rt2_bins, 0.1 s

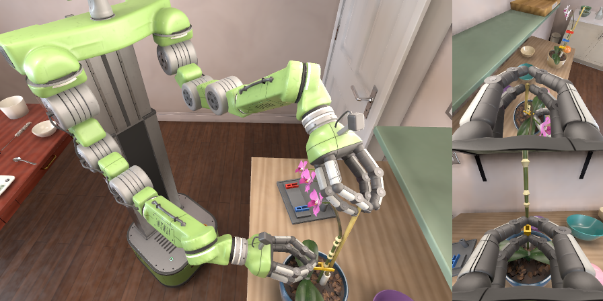R 793 -63 208, 79 58 -20, 59 -81 0, 0, tips 18 -6 147, 18 7 147, -18 8 146, -18 -6 147. L 837 -33 443, 79 -40 -47, -45 -89 1, 0, tips 18 7 146, 18 -6 146, -18 -10 147, -18 10 147. Base. Camera 851 -373 826, -51 53 -68, 75 66 -5

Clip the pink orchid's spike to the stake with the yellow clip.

0 128 128 128 128 128 128 255 128 127 128 128 129 128 128 130 129 128 127 128 128 128 128 128 128 128 255 128 128 128 128 128 128 128 128 128 128 128 128 128 128 128
